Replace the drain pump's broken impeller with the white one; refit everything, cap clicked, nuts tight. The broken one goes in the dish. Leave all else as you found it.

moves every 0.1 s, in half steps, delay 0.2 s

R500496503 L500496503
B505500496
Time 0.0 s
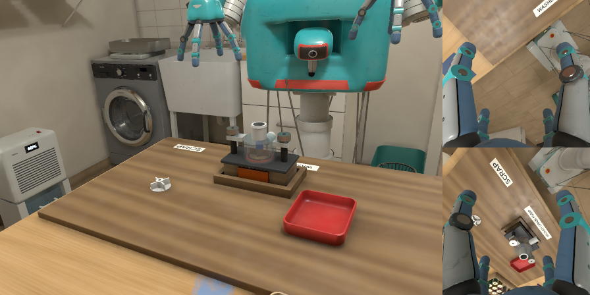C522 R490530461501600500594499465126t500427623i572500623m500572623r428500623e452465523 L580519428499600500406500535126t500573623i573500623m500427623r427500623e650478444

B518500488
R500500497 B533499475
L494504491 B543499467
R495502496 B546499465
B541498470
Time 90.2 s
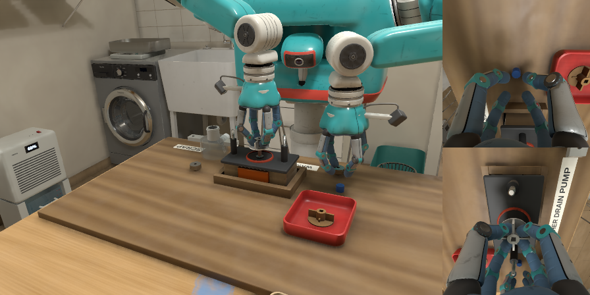C522 R516570424500600500596500529010t500486622i509500621m500509621r486500621e473488476 L552576406500600500530500405028t500521623i521500623m500479623r479500623e624516405

R500512503i489501494m498489494r512501494
R500516503t500510494i487501492m498487492r514501492
R500520503t500512494i485501491m498485491r516501491
R500520503t500514492i483501489m498483489r518501489
R500516503i483501490m498483490r518501490
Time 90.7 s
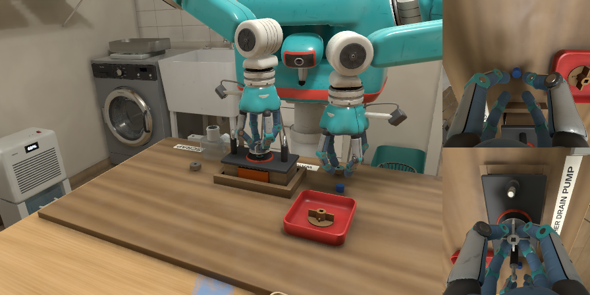C522 R516572424500600499596501529010t500486621i509500620m500509620r486500620e473489475 L552576406500600500530500405028t500521623i521500623m500479623r479500623e624516405

Ri483501490m498484490r518501490
Ri483501490m498484490r518501490
Ri483501490m498484490r518501490
R500512503i483501490m498484490r518501490 L500504500500502500500
R500516503i483501490m498484490r518501490 L500518500
R500520503i483502490m498484490r518502490 L500532500
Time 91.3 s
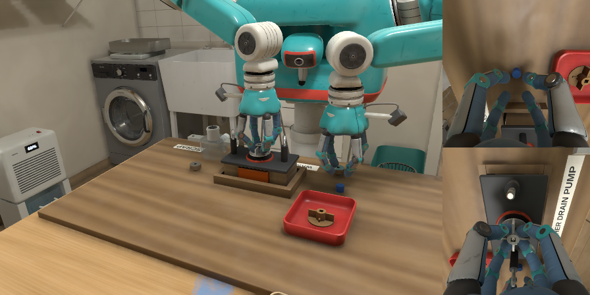C522 R516572424500600499596501529009t500486621i509500620m500509620r486500620e473490475 L552576406500600500530500404028t500521623i521500623m500479623r479500623e624516405

R500522503i483502489m498484490r518502489 L500536500
R500520503i483502489m498484490r518502489 L500532500
R500520503i483502489m498484490r518502489 L500524500
R500522503t500513493m500483489r518500490 L502516501
L500508500
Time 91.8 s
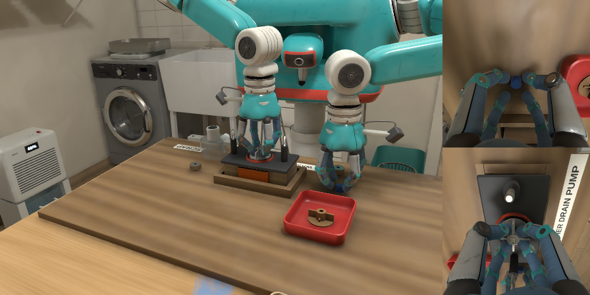C522 R516574424500600499596501529009t500486621i509500620m500509620r486500620e473491475 L552585406500600500529500404028t500521623i521500623m500479623r479500623e623521406

hold
L500498497
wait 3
L499498494
hold
hold
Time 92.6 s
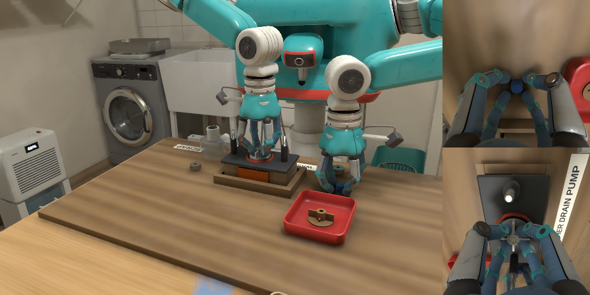C522 R516575424499600499596501529009t500486621i509500620m500509620r486500620e474491475 L552587406500600500529500404028t500521623i521500623m500479623r479500623e623522406

hold
R500510503t500507496i490500494m500490494r510500495 Lt500495500i494500500m500504500r505500500
R500498503t500501500i499500500m500499500r501500500
Rt500499500i501500500m500501500r499500500 L499500502t500494500m500504500r505500500
R500498503t500498500i502500500m500502500r498500500 Lt500494500i494500500m500505501r506500500
Rt500497500i502500500m500502500r498500500 Lt500495500i494500500m500505500r506500500
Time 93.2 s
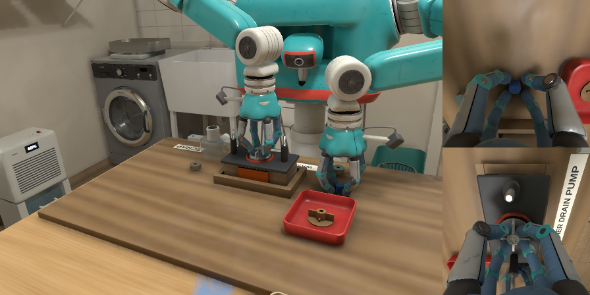C522 R516574424499600500596501529011t500485621i510500621m500510621r485500621e473491475 L551587405500600500529500404021t500517623i517500624m500482623r483500623e623522406

R500494500 Lt500495500i494500500m500505500r506500500
R500480500m500502500r499500500 L502498501t500494499
R500460503t500501500m500501500 Lt500495497i491500495m500509496r508500495
R496442509r501500500 Lt500487492i479500487m500521488r520500487
R490434517t500500501i505500501m500505501r499500501 L502496501t500481486i470500477m500531478r530500478
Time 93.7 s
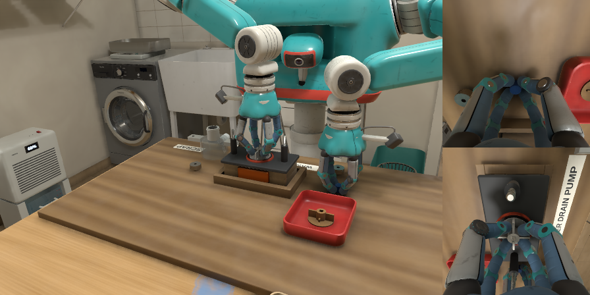C522 R516573424500600500596500529016t500482622i512500621m500512621r483500621e473490475 L551587405500600500529500404013t500511624i513500625m500485624r487500624e623522406

R479440532t500498501i507500502m500507502r498500502 L499480502t500480486i470500476m500532476r530500477
R469454549t500497501i508500502m500507502r497500502 L495462504t500482487i471500478
R457474565m500505501r497500501 L482444511t500483489i473500480r530500477e485468496
R449496575t500498501m500503501 L467430518t500486491i477499484m500529479r527499481
R443514580r498500500 L450424523t500490494i482499489m500525484r523499486
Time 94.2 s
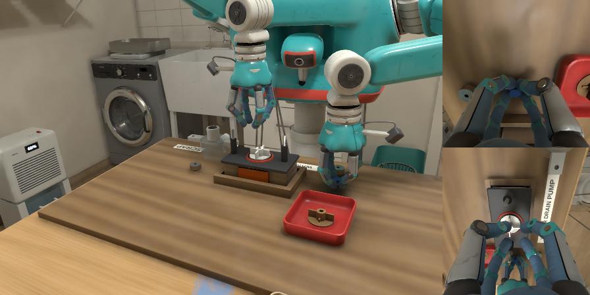C522 R510558432500600499596501529024t500481622i518500623m500518622r481500623e463477485 L551582406500600500529500404008t500507621i508500622m500486623r488500623e622518405

R442522581i501500500 L443422527i482499489r523499485
R445524581t500499500i501500500m500501500 L441426529i482499489m499525484r524499485
R448522576e452490551 L439434529i481499488m499525484r524499484
R461516559m500501500 L435456531i481499487m499525483r524499484
R477508538 L429478535i481498487m499525483r524498484
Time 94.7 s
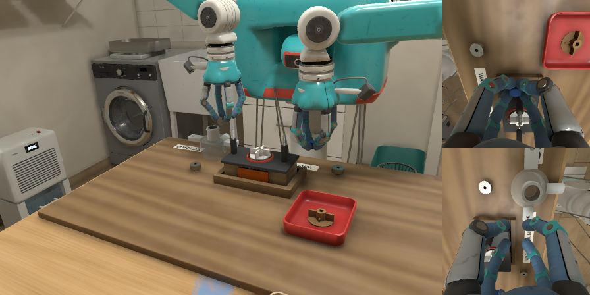C522 R495563453500600499596501529028t500479623i521500623m500520623r479500623e447474499 L536562412500600500529500404009t500509622i509500622m500486623r488500623e607509406

R488504519 L427502535i481498488m499525483r524498484
L428518533i482498488m499525483r524498484
L445520527499502502500i482498488m498525484r524498484
L467516518i482498488m498525484r524498484
L486508509i482498488m498525484r524498484
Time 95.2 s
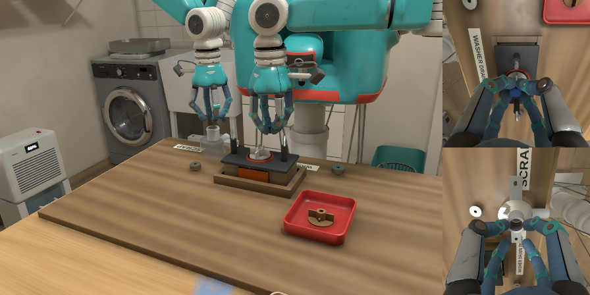C522 R490565460500600500596501529029t500479623i521500623m500521623r479500623e444474503 L517561421501600500529500404009t500509622i509500622m500486623r488500623e588509412

Li482498489m498525484r524498484
Li482497489m498525484r524498484
L502498501t499489494i482497489m498525484r524497484
Lt499489494i482497489m498525484r524497484
Lt499489494i482497489m498525484r524497484
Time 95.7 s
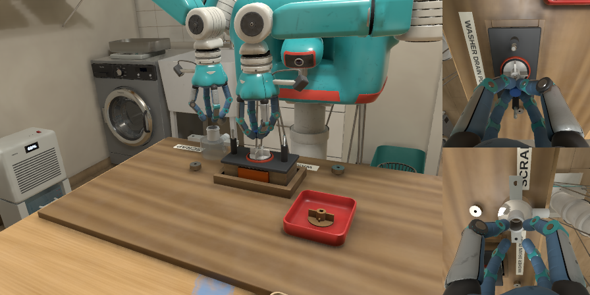C522 R490565460499600500596501529029t500479623i521500623m500521623r479500623e444474502 L514563422500600500528500404009t500509622i509500622m500486623r488500623e586510413

L500498503t499489493i482497488m498525483r524497483
L502496504t499489493i482497488m498525483r524497483
L502496504t499489494i482497489m497526483r524497484
Lt499489494i481497489m497526483r524497484
Lt499489494i481497489m497526483r524497484
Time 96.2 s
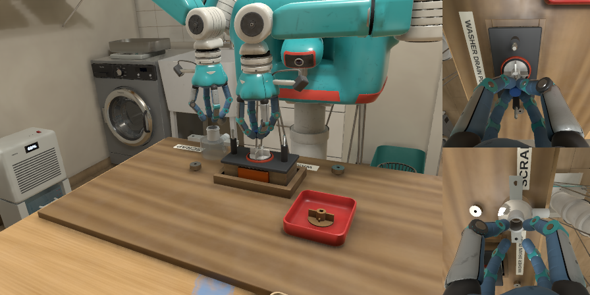C522 R490565460499600500596501529029t500479623i521500623m500521623r479500623e444474502 L514563423500600500528500404009t500509622i510500622m500486623r488500623e586510413

Lt499489494i481497488m497526483r524497484
Rt500493500i508500500m500508500r492500500 L502502501t499488493i480497487m497527482r525497483
L503510500t499488493i479497487m497527482r525497483
L506514499t499488492i479497486m497528480r526497482
Ri503500500m500503500 L503512500t499487492i479497486m497528480r526497482
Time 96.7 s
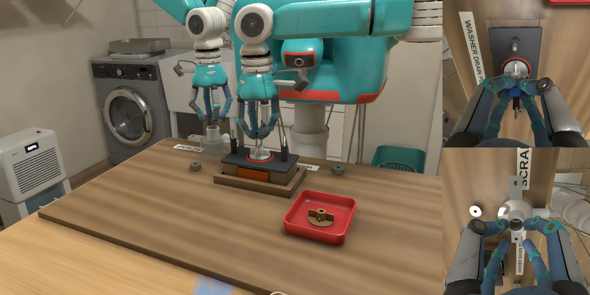C522 R490565460499600500596501529038t500474623i526500623m500526623r475500623e444474502 L514564422500600500528500404009t500509622i510500623m500486623r488500623e586510413

Rt500499500 L502510501t499487492i478496485m497529479r527497481
L500510503t499487492i478496485m497529479r527497480
L502508501t499487492i478496485m497530478r528497480
L502508501t499487492i477496485m497530478r528497480
L502506501t499487492i478496485m497530478r528497479
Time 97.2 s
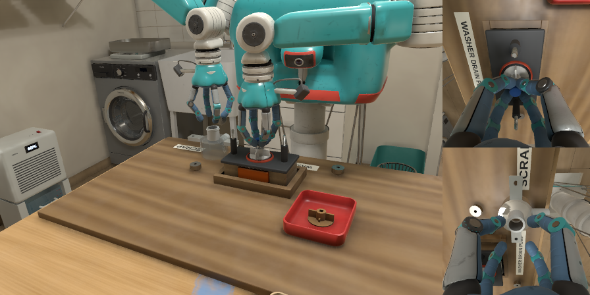C522 R490565460499600500596501529044t500471623i528500623m500528623r471500623e444474502 L514567422500600500528500404009t500509622i510500622m500486623r488500623e586512412

Lt499487492i478496485m497530478r528497479
Lt499487492i478496485m497530478r528496479
Lt499487492i478496485m497529479r528496479
Lt499487492i477496485m497530478r529496479
R502506501 L502500501t499486492i477496484m497531477r530496478
R500520500 L500506503t499486491i476496483m497531476r530496477
R500530500501498498500 L500512503t499485491i476496483m497531477r530496477
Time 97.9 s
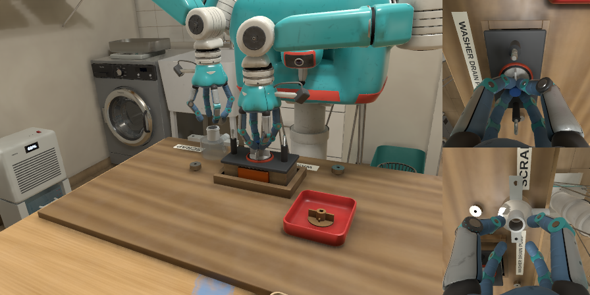C522 R490565460499600500596501529044t500471623i528500623m500528623r471500623e444474502 L515568422500600500528500404009t500509622i510500622m500486623r488500623e586513412

R500532500 L502516501t499484490i475496482m497532476r530496477
R499530502 L502522501t499485490i475496482m497532476r530496477
R499524502 L502526501501500498500t499485490i475496482m497532475r530496477
R500514500 L500528503t500482487i472500479m500530479r529500479
R500506497
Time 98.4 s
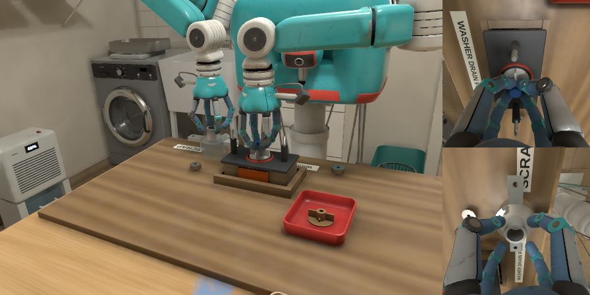C522 R490573460500600500595500530044t500471623i528500623m500528623r471500623e444479499 L515569422499600500528500404009t500508622i509500622m500486623r488500622e587514412

L500522503
L500516503
L499510502
L499504502
L500498503
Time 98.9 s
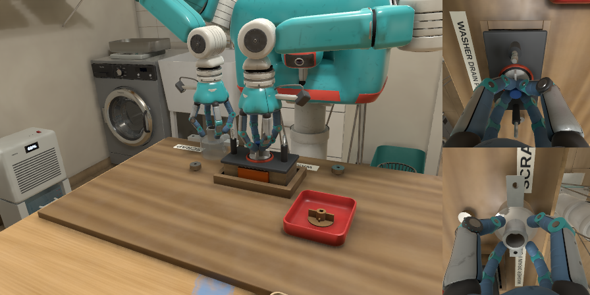C522 R490575460500600500595500530044t500471623i528500623m500528623r471500623e444480498 L515569422499600500528500404008t500508621i508500621m500486622r488500622e587514412

L499492502
L499490502
Lt500488492i480500486m500524485r523500485
L500492503t500487491i478500484m500526483r525500483
Lt500485490i475500482m500529481r528500481
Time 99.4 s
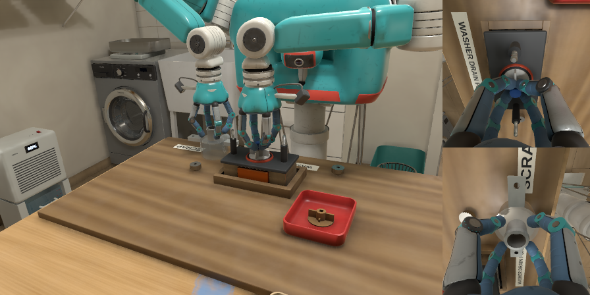C522 R490575459500600500595500530044t500471623i528500623m500528623r471500623e444480498 L515569422500600500528500404009t500508621i508500622m500486623r487500623e586513412

R500498503 Lt500482488i473500479m500531478r531500478
Rt500505500i495500500m500495500r504500500 L500494503t500491495i485500491m500517491r517500491
L500496503t500501500i499500500m500501500r501500500
Rt500505500i495500500r504500500 L500498503t500502500i502500500m500499500r499500500
Rt500505500i495500500m500495500r504500500 Lt500503500i502500500m500497500r498500500
Rt500505500i495500500m500495500r504500500 Lt500503499i503500499m500497499r497500499
Rt500505500i495500500m500495500r504500500 Lt500508500i510500499m500492499r492500499
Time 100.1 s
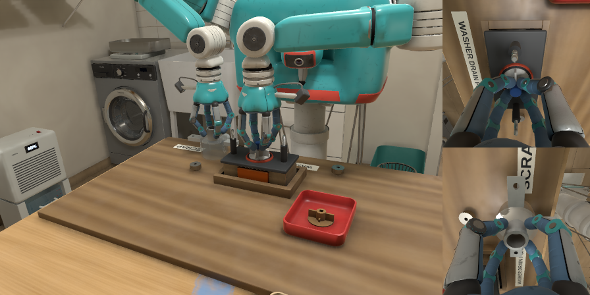C522 R490575460500600500595500530033t500477623i523500623m500524623r475500623e444480498 L514569422500600500528500404014t500511622i511500623m500484624r485500624e586513412

Rt500505500i495500500m500495500r504500500 Lt500512501i515500500m500490500r488500499
Rt500500499i499500500m500500499r504500501 Li512500501m500494500r491500500
Rt500500499m500500499r504500500 L502488501t500507501i507500501r495500500
Rt500505498i493500497m500493497r505500498 L502472501r499500501
Rt500512496i484500493m500484494r512500494 L502456501
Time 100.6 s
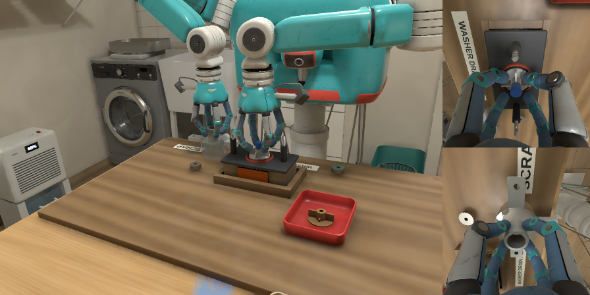C522 R490575460500600500595500530028t500480623i521500624m500521623r479500624e444480498 L515568422500600500528500404034t500523623i524500623m500475623r475500623e586513413

Rt500514494i481500491m500481492r515500492 L504446501500498500500
R500488503 L518450503500496500500
R502472501m500483492 L538462503500492500500
R508452493 L559476504500486500500
R515438484 L576488505500482500500
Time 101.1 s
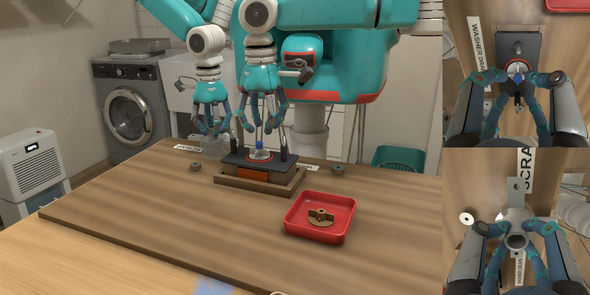C522 R490572460500600500595500530025t500482623i519500623m500520623r481500623e444478499 L519557422500600500531500405035t500524623i524500623m500475623r475500623e590507411

R524430468 L581502505500482500500
R532426454t500513494i482500491m500482491r515500492 L574518505500484500500
R537426447t500514493i480500489m500480490r518500491 L568536506501484498500
R539424444t500516492i478500488m500478488r520500489 L571554505501484498500
R542432444498502499500i477500487m500477488 L574560505500484500500
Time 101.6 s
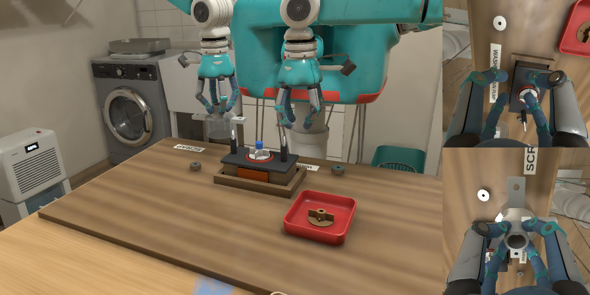C522 R496554450500600500595500530024t500482623i519500623m500520623r481500622e450472498 L538560423500600500546500411035t500524623i524500623m500475623r475500623e609508406

R543444442 L571560505500484500500
R548464436499500502500 L558552506500486500500
R551484428499500502500 L539536504500490500500
R549502431 L523520502
R540516443 L510506503
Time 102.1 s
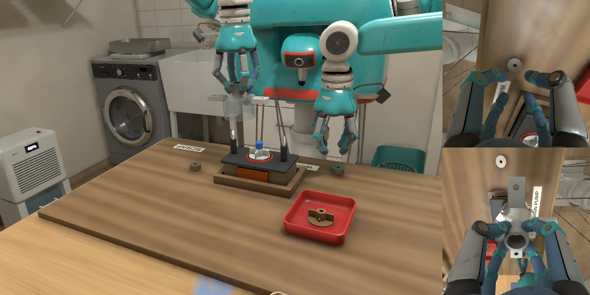C522 R508543435500600500596500530024t500482623i519500623m500519623r481500622e460470490 L554574424500600500557500418035t500524623i524500623m500475623r475500623e623515405

R527526463
R514534481
R506536492
R501530498t500512495i483500492m501484493r514500493
R500520503m501484493
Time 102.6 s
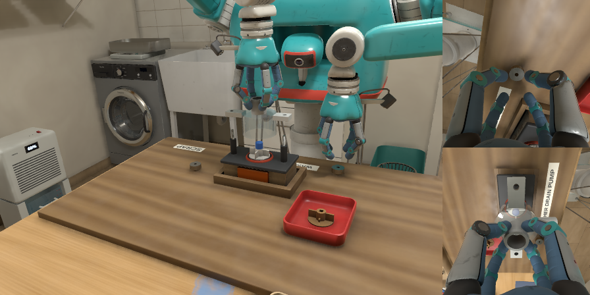C522 R516551423500600500596500529024t500482623i519500623m500519623r481500622e473479479 L556576424500600500558500418035t500524623i524500623m500475623r475500623e626516405

Rm501484493
Rm501483492
hold
hold
R499504502 L502512501
R499512502502502501500 L503526500
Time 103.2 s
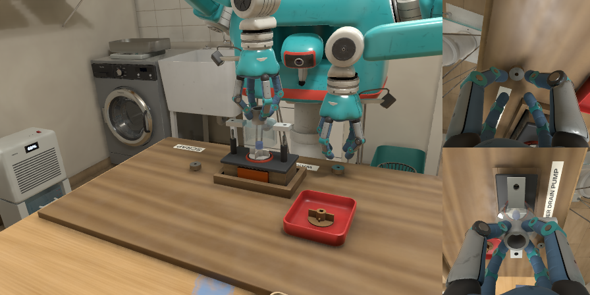C522 R516553423500600500596500529025t500482623i519500623m500520623r481500622e472480479 L556576424500600500558500418035t500524623i524500623m500475623r475500623e626516405

R499516502t500512494m501483493 L503534500
R502514501m501483493 L502532501500498500500
R502514501m501483493e504502498 L500526503
R500516503m501483492 L500520503
R500518503m501483492
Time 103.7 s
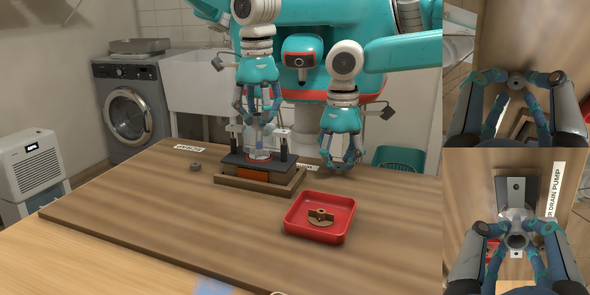C522 R515558423500600500596500528024t500482623i519500623m500520623r481500622e473482478 L556584424500600500559500419035t500524623i524500623m500475623r475500623e625521406

R502520501m501483492
R502512501m501483492
Rm501483492 L502498501
Rt500513494i482500491m501482491r516500492
Rt500514493i480500490m501480490r518500491
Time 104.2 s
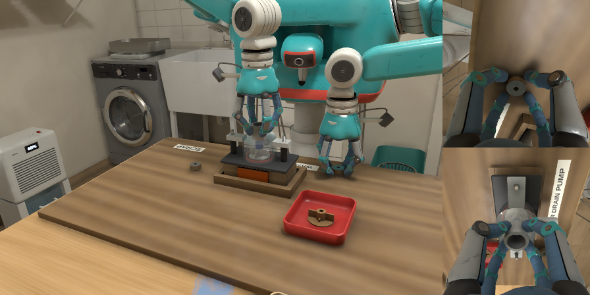C522 R515562423500600500596500528024t500482623i519500623m500520623r481500622e473484477 L556586424500600500559500419035t500524623i524500623m500475623r475500623e625522406

Rt500512495i484500492m501484493r515500493 Lt500496500i497500500m500504500r505500499
R500498503t500504498i494500498m500494498r505500498 Li496500500
Rt500499500i501500500m500501500r499500500 Lt500495500m500504500r505500500
R499498502t500498500i502500500m500502500r498500500 Lt500495500i496500500m500504500r504500500
Rt500497500i503500500m500503500r497500500 Lt500496500i496500500m500504500r504500500
Rt500496500i504500500m500504500r496500500 Lt500495500i496500500m500504500r505500500
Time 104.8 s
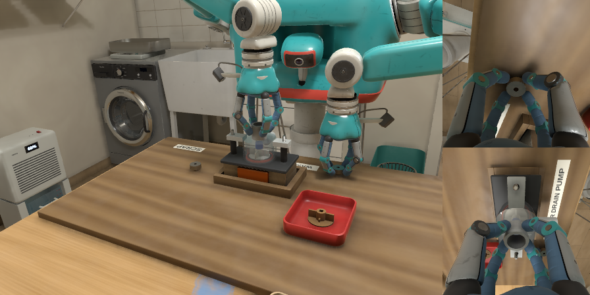C522 R515562423500600500596500528028t500480624i520500623m500521623r479500623e473484477 L556586424500600500559500419026t500519623i521500623m500479623r480500623e625522406

R502494501t500491500i508500500m500508500r491500500 Lt500495500i496500500m500505500r505500500
R502478501t500493500m500506500r494500501 Lt500501500i496500500m500499500r501500500
R500460503 Lt500497498i495500498m500506498r505500498
R498450503500492500500r499500500 Lt500490494i486500493m500515492r514500492
R496448505500478500500 Lt500483491i479500487m500523487r523500486
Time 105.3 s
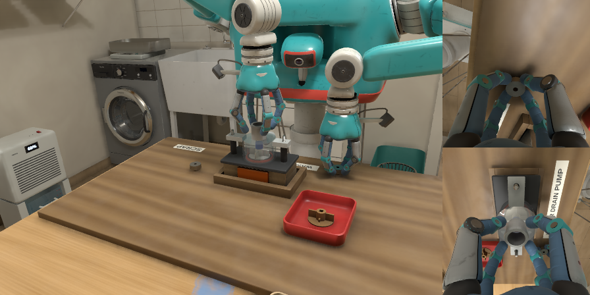C522 R515558423500600500596500528043t500471624i528500623m500528623r472500623e473482478 L556586424500600500559500419022t500517623i517500623m500481623r482500624e625522406

R488464506500454500500 Lt500488494i484500491m500517491r517500491
R482484511500428500500 Li485500492
R475498514500412500500
R472502514500402500500 L502496501
R472504514500398500500
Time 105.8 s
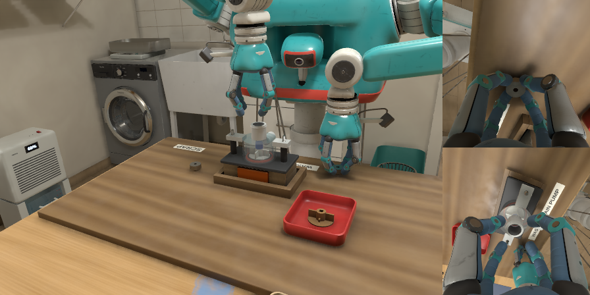C522 R511551425500600500570500572044t500471624i529500623m500529623r472500623e467480481 L556586424500600500559500419019t500515622i516500622m500483623r484500622e625522406

R474504515502398501500
R472506517502398501500
R472506514500398500500 L499494502
R471508516500396500500 L499480502
R472508517500396500500 L496464499
